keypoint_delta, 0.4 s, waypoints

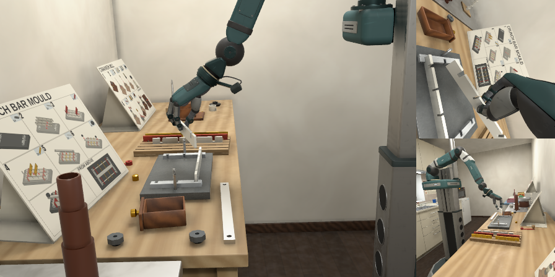R -82 267 1152, -18 93 33, -92 -4 -39, 0, tips 15 39 124, 20 55 125, 4 54 125. Base. Camera 412, -1 26 97, 100 5 0

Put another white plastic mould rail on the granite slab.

R499500500496500499504500503t501518493i500489496m500493497 B392508416
